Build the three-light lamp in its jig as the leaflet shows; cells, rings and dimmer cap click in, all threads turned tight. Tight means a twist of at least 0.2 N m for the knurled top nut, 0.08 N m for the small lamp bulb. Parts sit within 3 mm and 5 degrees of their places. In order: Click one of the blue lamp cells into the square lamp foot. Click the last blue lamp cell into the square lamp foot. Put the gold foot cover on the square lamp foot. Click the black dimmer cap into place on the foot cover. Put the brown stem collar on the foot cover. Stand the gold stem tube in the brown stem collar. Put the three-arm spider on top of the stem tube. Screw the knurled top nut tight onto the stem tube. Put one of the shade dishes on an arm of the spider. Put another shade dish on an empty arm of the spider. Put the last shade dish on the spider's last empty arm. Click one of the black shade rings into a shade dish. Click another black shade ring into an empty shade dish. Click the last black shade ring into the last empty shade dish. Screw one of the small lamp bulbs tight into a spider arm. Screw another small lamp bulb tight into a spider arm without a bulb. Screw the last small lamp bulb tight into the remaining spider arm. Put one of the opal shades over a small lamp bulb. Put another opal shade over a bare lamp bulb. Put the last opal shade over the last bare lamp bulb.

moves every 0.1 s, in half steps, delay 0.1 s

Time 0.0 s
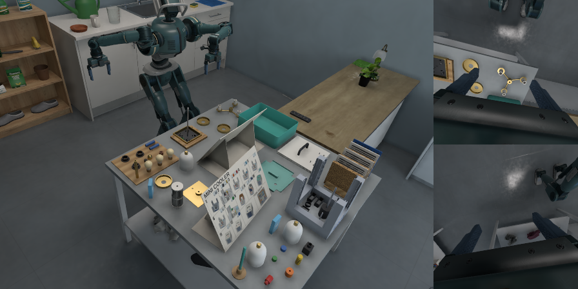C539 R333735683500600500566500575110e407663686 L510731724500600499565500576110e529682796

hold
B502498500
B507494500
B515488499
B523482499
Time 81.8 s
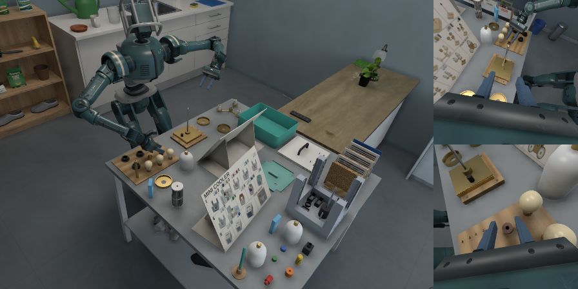C539 R446789578562571535549500413039e343727578 L499729663461565434414500551045e509700772

R500518500
R500510500
hold
hold
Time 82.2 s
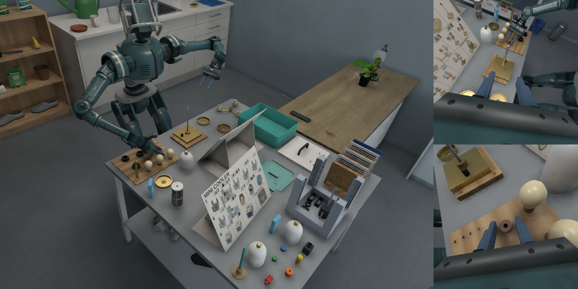C539 R446794578562571535549500413039e345729579 L499729663461565434414500551045e509700772

hold
R500500500500500500461
hold
hold
hold
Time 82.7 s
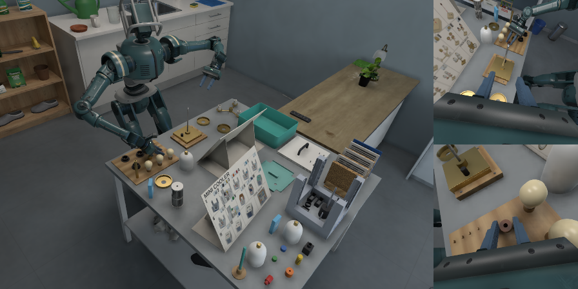C539 R446794578562571535549500413030e345729579 L499729663461565434414500551045e509700772

hold
hold
R500492500
R500478500
R503462504
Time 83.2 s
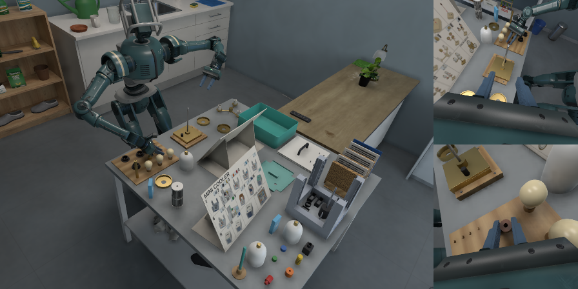C539 R446793579561571535549500413023e344729579 L499729663461565434414500551045e509700772

R509446513
R519434530500496500500
R531428548500494500500
R537426559500494500500e522478486
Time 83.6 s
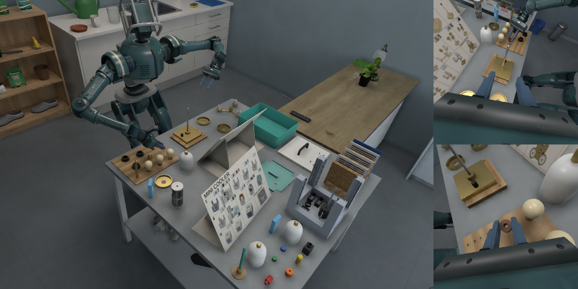C539 R448782582561571535550500413023e343725578 L499729663461565434414500551045e509700772

R539426563500492500500e530480485
R539426561500492500500e536490488
R539426561500492500500
R539424563500490500500
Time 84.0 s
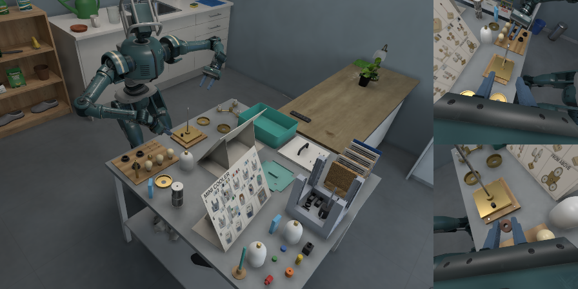C539 R455767594560571538554500416023e349721575 L499729663461565434414500551045e509700772

R539424563500490500500
R539424563500492500500
R539426561500494500500
R536434555500494500500
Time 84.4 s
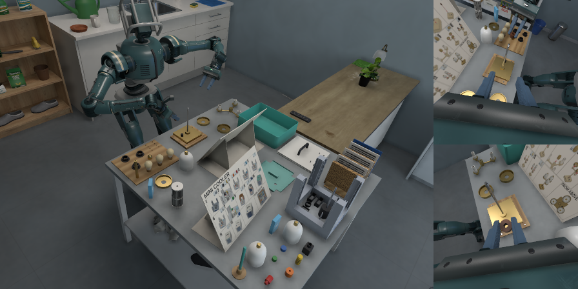C539 R465749610556571542560500420023e361719573 L499729663461565434414500551045e509700772

R525450541500496500500
R517466528
R510480517
R505492507500498500500
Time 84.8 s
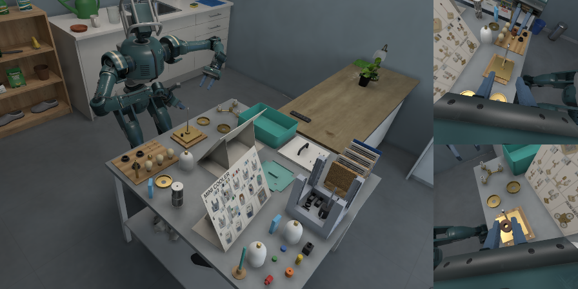C539 R471737620555571544562500422023e372716572 L499729663461565434414500551045e509700772

hold
hold
R500500500
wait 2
R511502509
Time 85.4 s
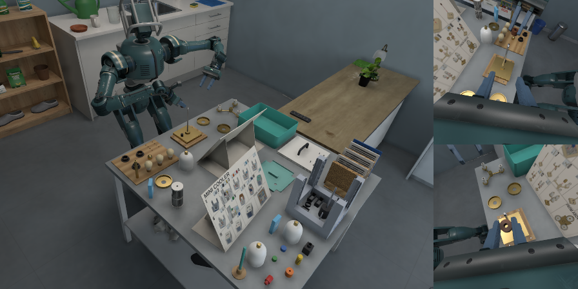C539 R472736620555571544563500422023e374716572 L499729663461565434414500551045e509700772

R522504521
R533508528
R536510533e541500507
R524514521
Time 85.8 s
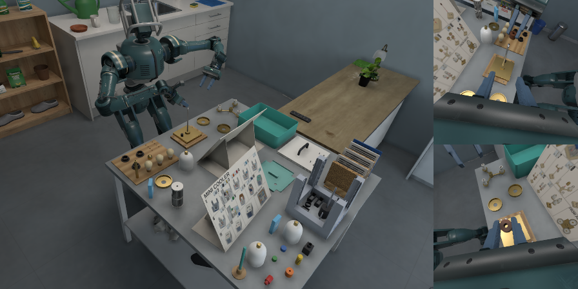C539 R476737624555571544563500422023e379716573 L499729663461565434414500551045e509700772

R507516507
R502514502
R500512502
R500512500
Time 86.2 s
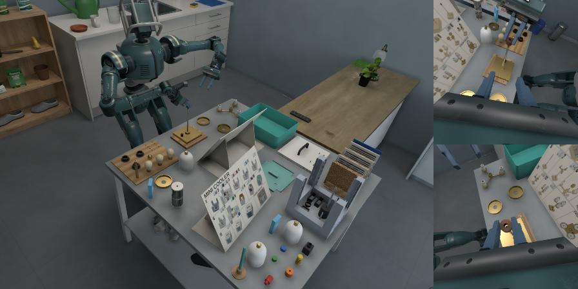C539 R480740627555571544563500422023e383717574 L499729663461565434414500551045e509700772

R500512500
hold
hold
R500500500
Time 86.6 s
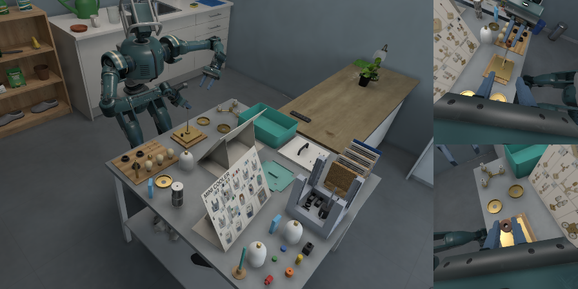C539 R480742627555571544563500422023e382718574 L499729663461565434414500551045e509700772

hold
hold
R502502502494500499500
R502504502490500501500
R502508502492500501500
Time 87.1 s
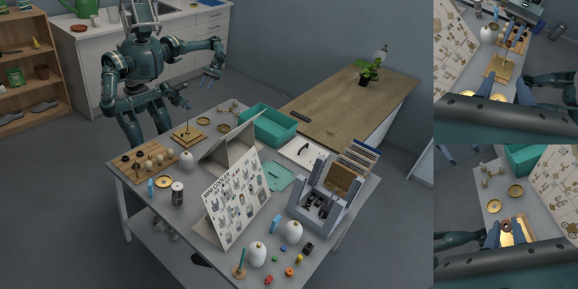C539 R480742627555571544563500422023e383718574 L499729663461565434414500551045e509700772

R502510502
R502512502
R502512502
R502510502
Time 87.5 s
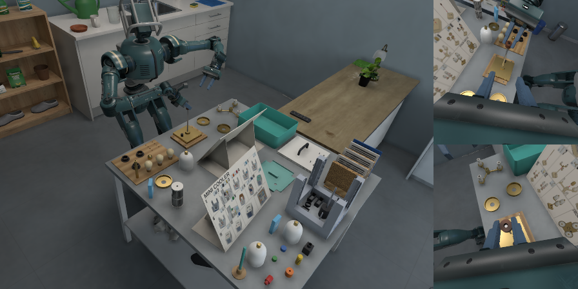C539 R480744627554574540563496422023e383718574 L499729663461565434414500551045e509700772

hold
hold
hold
R502520502506500499500
